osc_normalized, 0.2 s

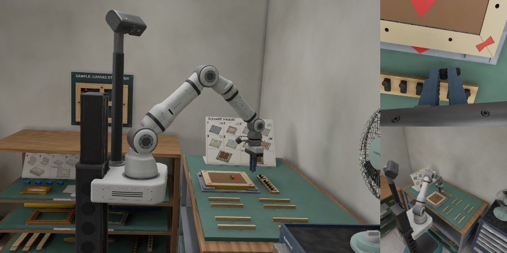R 598 217 85, 1 0 -100, -28 96 -1, 10. Base. Camera 217 -1526 567, 3 99 -16, 100 -2 5

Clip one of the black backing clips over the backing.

[-0.063, 0.004, -0.001, -0.001, -0.008, 0.511, 1.00, 0.000, 0.000, 0.000]
